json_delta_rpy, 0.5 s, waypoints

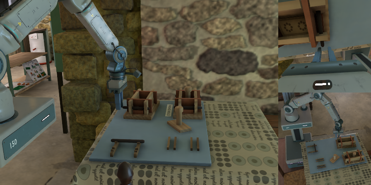R 336 492 793, 1 0 -100, -7 -100 0, 22. Camera 651 -784 1249, -17 94 -29, 99 17 -3

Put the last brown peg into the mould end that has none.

{"arm": {"position": {"x": 9.9, "y": -11.3, "z": -1.3}, "rotation": {"roll": 0.0, "pitch": 0.1, "yaw": 0.0}}}
